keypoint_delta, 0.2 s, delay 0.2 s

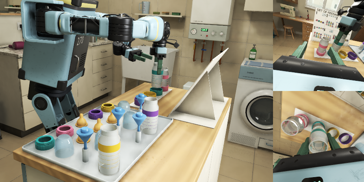R 121 279 1232, -1 100 -1, 15 -1 -99, 56. L 72 255 1417, 84 18 -51, -52 1 -85, 74. Base. Camera 416, 1 31 95, 100 -5 0

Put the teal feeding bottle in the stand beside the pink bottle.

R500508499502500492499502512 L500500500 B500500500
